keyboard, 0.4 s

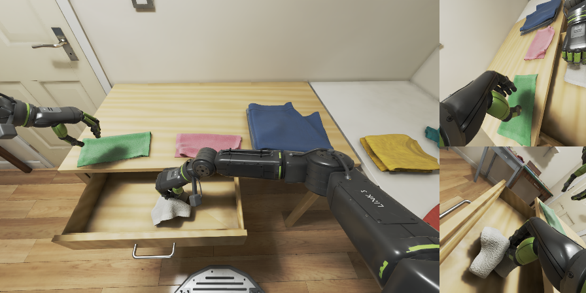R -171 579 279, -16 99 0, -99 -16 0, 4, tips 16 29 124, 22 48 125, 3 49 126, -13 47 122, -28 49 109. L -411 412 392, 10 99 7, -69 12 -71, 34, tips 15 -22 124, 22 -71 126, 4 -71 125, -12 -72 122, -28 -74 109. Base. Head 0 49. Camera 1345, 0 75 66, 100 0 0

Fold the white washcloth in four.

R> d36 f20 w1 j4 x4 L> x1
